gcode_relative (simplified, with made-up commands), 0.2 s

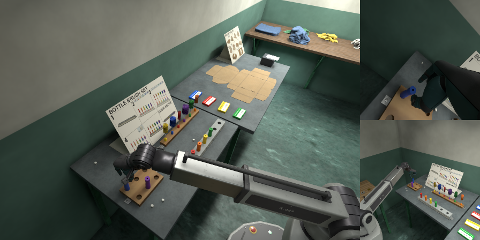R 780 295 120, 0 -1 -100, 100 3 0, 18, tips 15 22 122, 15 73 123, 6 36 87, -8 31 78, -18 32 70. Base. Camera 353 583 874, 39 -64 -66, -82 -57 6

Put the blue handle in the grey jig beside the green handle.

G91 G1 X0.8 Y1.5 Z-24.0 A0.0 B0.0 C0.0 S18.2
